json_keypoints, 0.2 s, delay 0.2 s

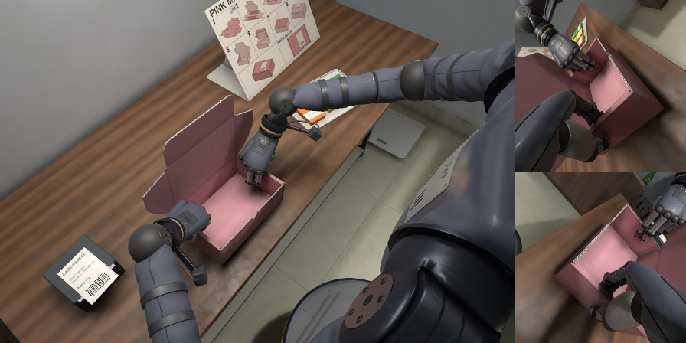R 485 -64 820, 12 1 -99, -12 99 -1, 4, tips 16 39 124, 24 59 124, 6 57 123, -10 43 56, -22 42 51. L 491 172 862, 29 -1 -96, -2 100 -1, 9, tips 14 -36 124, 23 -60 125, 6 -61 126, -10 -43 56, -22 -42 51. Base. Camera 136 355 1648, 36 -43 -83, -78 -63 -2
{"right": {"points": [470.5, -65.2, 939.2, 486.0, -76.5, 820.2, 483.2, -52.4, 820.0], "thumb": [16.4, 38.9, 123.9], "index": [23.7, 58.9, 124.5], "middle": [6.4, 57.4, 122.5], "ring": [-10.1, 43.5, 55.6], "little": [-22.3, 41.6, 50.8]}, "left": {"points": [455.9, 172.9, 976.8, 490.8, 186.6, 861.9, 491.3, 157.4, 862.3], "thumb": [14.4, -36.1, 123.9], "index": [23.1, -60.0, 125.4], "middle": [5.7, -60.5, 126.3], "ring": [-10.4, -43.3, 55.6], "little": [-21.9, -41.5, 50.6]}, "base": [0.0, 0.0, 0.000]}

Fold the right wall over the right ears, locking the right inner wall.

{"right": {"points": [470.5, -65.1, 935.3, 485.3, -74.8, 816.2, 483.0, -54.9, 816.0], "thumb": [17.6, 58.8, 115.7], "index": [22.1, 49.6, 121.2], "middle": [5.3, 53.7, 121.7], "ring": [-10.0, 42.7, 56.3], "little": [-21.9, 41.6, 50.9]}, "left": {"points": [450.6, 186.9, 1029.6, 472.2, 210.5, 910.5, 483.9, 154.8, 915.3], "thumb": [14.5, -21.4, 123.9], "index": [23.1, -73.8, 124.9], "middle": [6.0, -73.7, 124.9], "ring": [-10.4, -41.6, 60.8], "little": [-21.5, -39.9, 55.2]}, "base": [0.0, 0.0, 0.001]}
